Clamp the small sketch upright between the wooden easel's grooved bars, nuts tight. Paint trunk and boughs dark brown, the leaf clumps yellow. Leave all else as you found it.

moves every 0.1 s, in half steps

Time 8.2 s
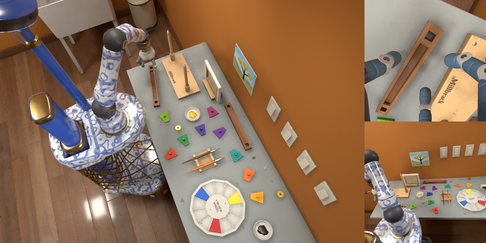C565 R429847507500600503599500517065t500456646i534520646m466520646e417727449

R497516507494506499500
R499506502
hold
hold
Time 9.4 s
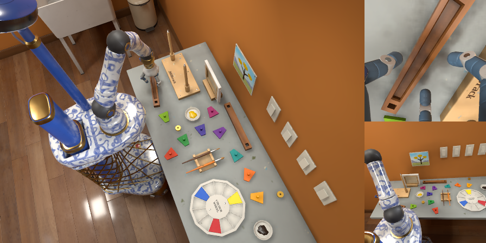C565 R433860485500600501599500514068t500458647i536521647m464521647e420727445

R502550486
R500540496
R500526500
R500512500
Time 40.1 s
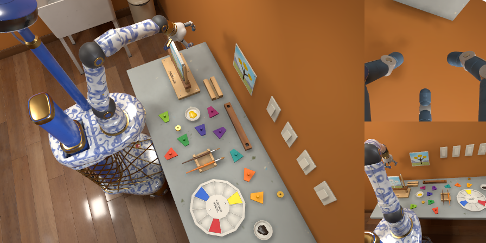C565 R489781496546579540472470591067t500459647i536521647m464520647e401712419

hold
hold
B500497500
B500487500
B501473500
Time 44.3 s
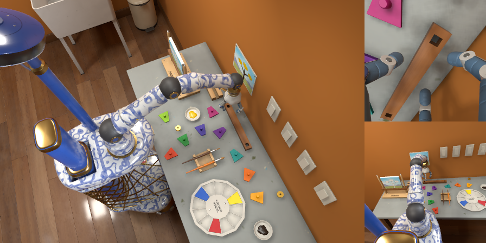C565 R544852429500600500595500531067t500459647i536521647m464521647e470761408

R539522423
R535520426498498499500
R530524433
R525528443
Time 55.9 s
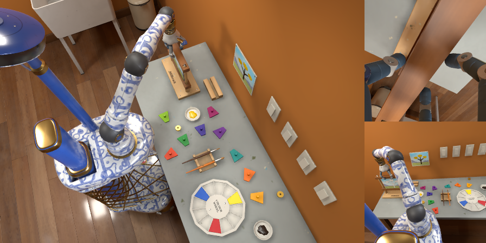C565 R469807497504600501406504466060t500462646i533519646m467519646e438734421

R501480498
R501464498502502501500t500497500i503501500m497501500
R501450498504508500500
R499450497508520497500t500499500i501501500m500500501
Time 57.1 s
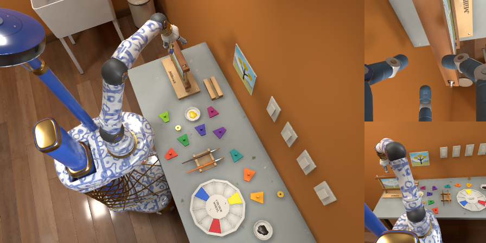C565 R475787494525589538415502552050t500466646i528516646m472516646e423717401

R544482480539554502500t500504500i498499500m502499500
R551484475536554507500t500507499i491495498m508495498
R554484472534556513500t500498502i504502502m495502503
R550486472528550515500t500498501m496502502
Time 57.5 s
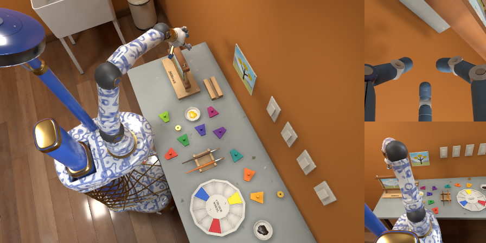C565 R487783489537580548443479580038t500471646i523513645m477513646e418714395

R538490478520538513500i505503502
R524494485511524509500
R510498493505510504500
hold
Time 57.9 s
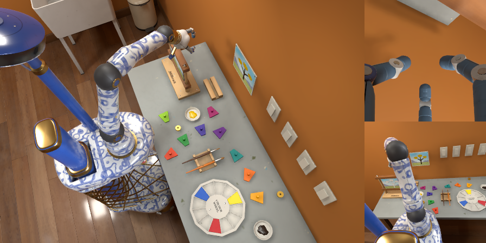C565 R491782487539578548457469585045t500469646i527515647m473515647e418714394

R500500500
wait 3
B500497500
B500490500
B500483500
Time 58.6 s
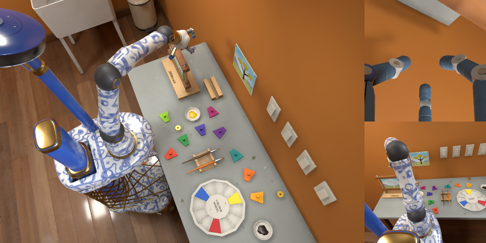C565 R491782486540578548457470585046t500469646i527515647m473515647e418714393

B500476500
B500470500
B500464500
B500459500
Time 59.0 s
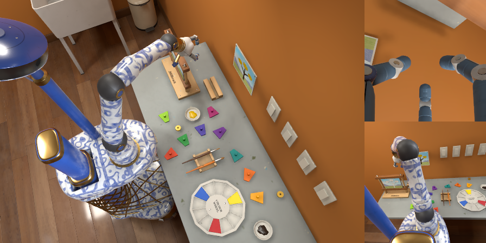C565 R495782475540578548457470585046t500469646i527515647m473515647e423714381

B501454500
B501449500
B500445500
B500442499
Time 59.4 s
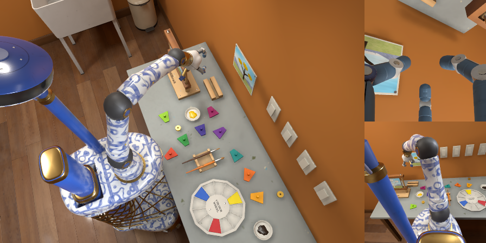C565 R503782456539578548457470585046t500469646i527515647m473515647e431714360

B500440499
B500439500
B500438500
B501438500
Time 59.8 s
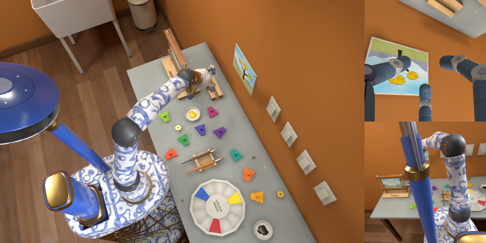C565 R513782428540578548457470585046t500469646i527515647m473515647e440714335

B501439500
B500441500
B500443500
B500446500
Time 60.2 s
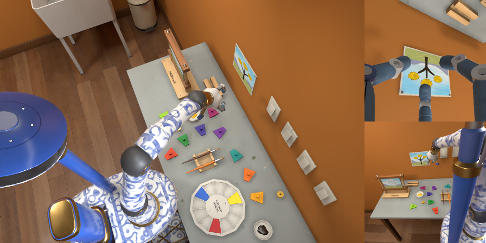C565 R522782403540578548457469585046t500469646i527515647m473515647e449714311

B500450500
B500455500
B500460500
B500465499
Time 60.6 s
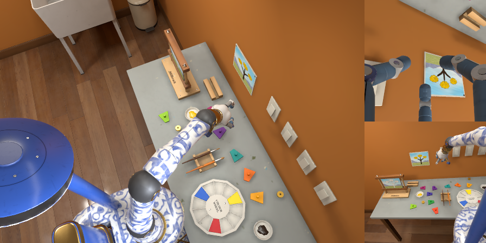C565 R529782386540578548457469585046t500469646i527515647m473515647e456714292

B501471499
B501478500
B500485500
B500492500
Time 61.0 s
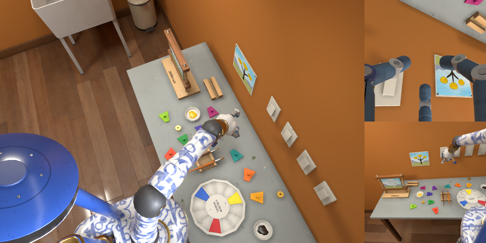C565 R533782375540578548457469585046t500469646i527515647m473515647e460714282

hold
hold
hold
hold
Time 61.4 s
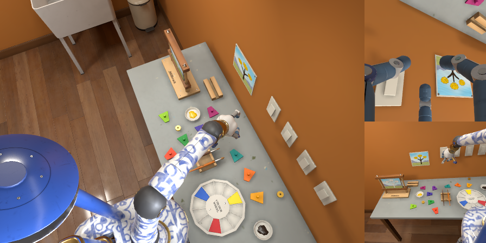C565 R534782374540578548457470585046t500469646i527515647m473515647e460714282

hold
hold
R513516486503510503500
R529534469507524508500
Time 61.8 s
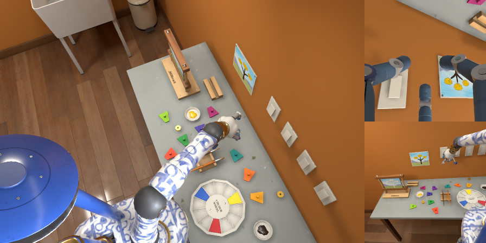C565 R536784372541578547463467587046t500469646i527515647m473515647e461714282

R545554452509536513500
R558570440512544517500
R563576434515546516500
R563578434515546516500
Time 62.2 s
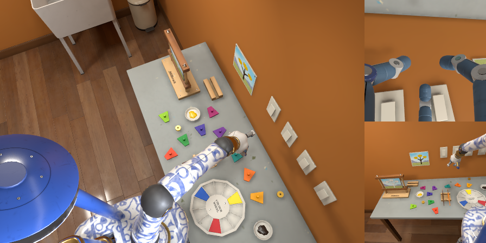C565 R548799359546579541496456590046t500469646i527515647m473515647e465716283

R561576433513546515500
R561578433513546515500
R561578433512546517500
R561578433512544517500
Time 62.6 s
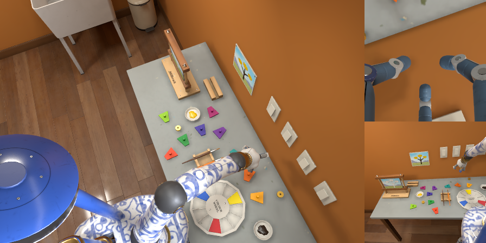C565 R562817344548581533532449580046t500469646i527515647m473515647e474720286

R561576433512544517500
R559576432510544518500
R557578431509544519500
R556580433508544521500
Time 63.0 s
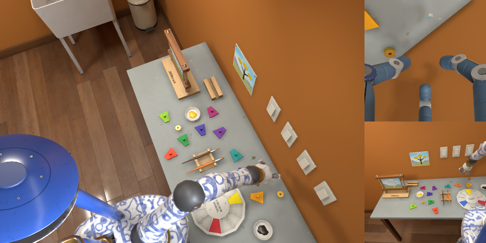C565 R575834329545586523563451559046t500469646i527515647m473515647e488728288

R555580432505544524500
R552578433502542525500
R542562446502534521500
R529544460502524516500
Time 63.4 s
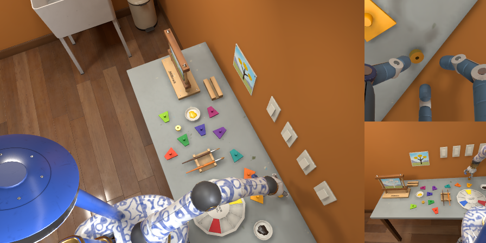C565 R585850316535593514585463537046t500469646i527515647m473515647e501741290

R515526476500514509500
R507514490498508504500
hold
R501500498
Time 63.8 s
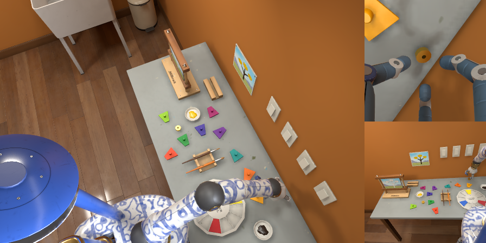C565 R587853314532594512588466533046t500469646i527515647m473515647e504745290

hold
hold
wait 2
R513518501498500510500
R527538503495500520500
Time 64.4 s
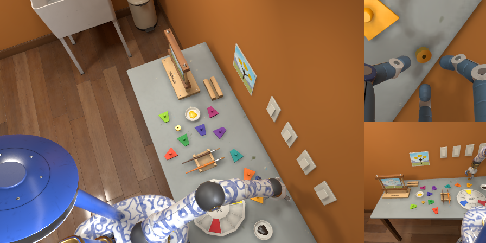C565 R587854314530595511589468533046t500469646i527515647m473515647e506747291

R531546503492500523500
R525542503492500523500
R514538502493500521500
R507538499494500517500
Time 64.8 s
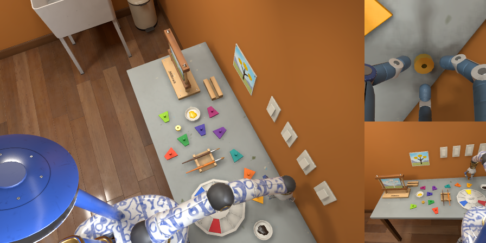C565 R592863314514599506593484534046t500469646i527515647m473515647e515764293

R502530501495500511500
R500518500497500507500
R500508500
hold
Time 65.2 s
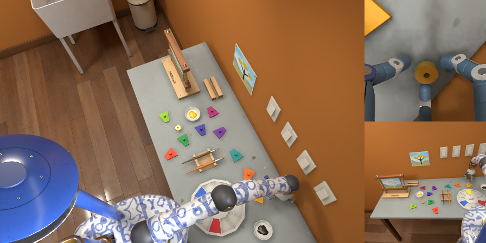C565 R593868314506600503594493534046t500469646i527515647m473515647e517772293

R499500502
Rt500502500i497498500m503499500
R500500500t500508500i492496500m508496500
Rt500505500i497498500m503498500
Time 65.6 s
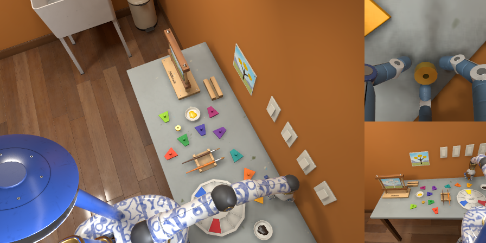C565 R593868314506600503594493534043t500470646i526515647m474515647e517772293

Rt500507498i491495497m509494497
Rt500501500i498499500m502499500
Rt500504500i496498500m504498500
Ri502501501m498501501
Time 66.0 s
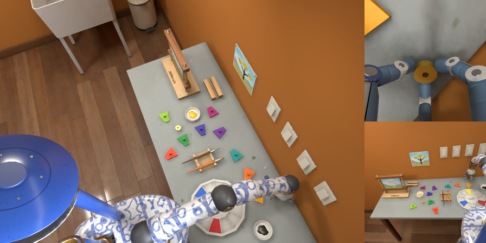C565 R593868314506600503594493534030t500477646i519511646m480511646e517772293

Rt500504500
Rt500506498i491494496m510495496
Rt500514493i479488489m521488489
Rt500520489i471483482m528484482
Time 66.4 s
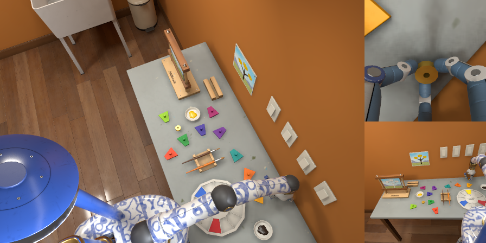C565 R593869314506600503594493534025t500480646i519510646m482510646e517772293

Rt500518490i474486484m525486485
Rt500516491i475487485m523488486
Rt500515492i476487486m522489488
hold
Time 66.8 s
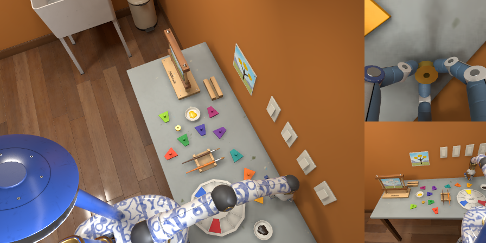C565 R593869314506600503594493534024t500481645i518510646m482509645e517772293

R500496500t500516492m522489487
R498488499502500496500
R494476495501500492500
R480458491504500486500
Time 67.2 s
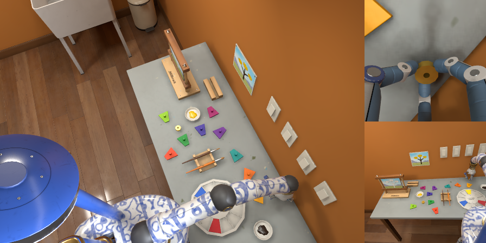C565 R592866314509600503593490534024t500481645i518510646m482509645e516768293

R467444485506498481500
R464440484506494476500
R471444482506488472500
R486450483499474462500
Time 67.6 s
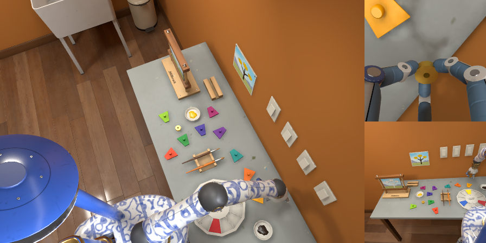C565 R586854311527596509588472538024t500481645i518510646m482509645e506746289

R503456479492460455500
R507462479485450456500
R506466476479446460500t500515492i476486485
R503468475473446468500
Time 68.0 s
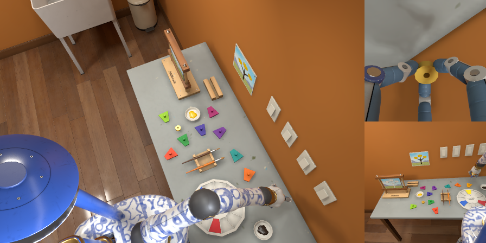C565 R587846307550585514561454564024t500481645i518510646m482509645e499735282

R500470471466446474500
R500472471462444478500
R497474472461446485500
R497480477467458490500t500516492i475486485m523488487
